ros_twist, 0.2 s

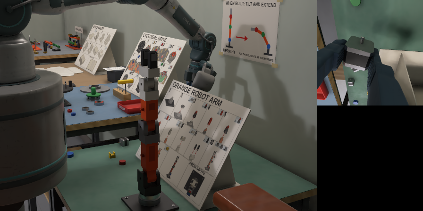R 707 200 144, -13 4 -99, -22 -97 -1, 41. Base. Camera -67 -1065 567, 43 86 -27, 89 -45 0

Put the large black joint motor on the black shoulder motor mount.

twist: {linear: {x: 0.002, y: -0.002, z: 0.196}, angular: {x: 0.00, y: 0.00, z: 0.15}}
gripper: {position: 0.031}
cmd_vel: {linear: {x: 0.000, y: 0.000}, angular: {z: 0.00}}
